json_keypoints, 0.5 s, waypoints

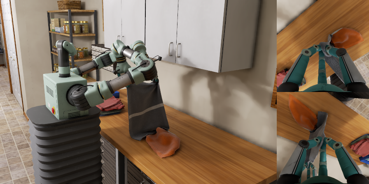R 379 -107 361, 22 -5 -97, 8 100 -4, 0, tips 0 -10 148, 3 4 149, -7 5 148. L 600 -100 367, 41 -22 -89, -17 -97 17, 0, tips 0 9 148, 7 -4 149, -3 -6 147. Base. Camera -417 -1452 765, 53 80 -28, 84 -54 1
{"right": {"points": [352.3, -100.7, 477.9, 378.2, -117.2, 361.5, 379.8, -97.2, 360.7], "thumb": [0.0, -9.9, 147.8], "index": [3.4, 3.5, 148.6], "middle": [-6.6, 4.7, 147.9]}, "left": {"points": [551.4, -73.0, 472.8, 598.5, -109.5, 368.2, 601.9, -90.0, 364.9], "thumb": [0.0, 9.3, 148.0], "index": [6.7, -4.4, 148.6], "middle": [-3.1, -6.0, 147.2]}, "base": [0.0, 0.0, 0.000]}

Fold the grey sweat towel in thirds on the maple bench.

{"right": {"points": [355.5, -44.4, 435.3, 379.1, -76.9, 319.3, 383.3, -25.4, 317.3], "thumb": [0.0, 15.4, 131.9], "index": [-26.6, -15.1, 122.1], "middle": [22.2, -13.0, 123.5]}, "left": {"points": [558.0, -27.2, 432.7, 599.8, -77.8, 329.0, 607.2, -28.3, 320.4], "thumb": [0.0, -16.5, 132.3], "index": [-24.0, 13.5, 123.6], "middle": [22.5, 13.5, 123.9]}, "base": [0.1, 0.1, 0.000]}
